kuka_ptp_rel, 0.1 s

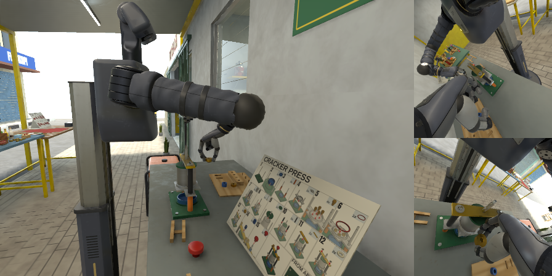R joints 79 26 -92 106 -67 72 108, 348 -3 221, 0 1 -100, -82 57 0, 24, tips 15 26 124, 24 65 125, 6 65 125, -10 43 56, -22 42 51. L joints 114 97 -107 124 128 -90 -77, 290 334 332, 0 0 -100, 30 95 0, 20, tips 16 -22 107, 17 -72 108, 6 -43 74, -10 -40 66, -21 -39 60. Torso joints 850. Base. Camera 162 -871 466, 20 97 -17, 98 -20 1

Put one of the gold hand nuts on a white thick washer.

R: PTP_REL {A1 0.66, A2 0.84, A3 0.38, A4 3.33, A5 0.93, A6 1.71, A7 -1.04}
R: GRIP(8.8)
R: SET_thumb({thumb_x 0.8, thumb_y 1.9, thumb_z -0.9})
L: GRIP(19.8)
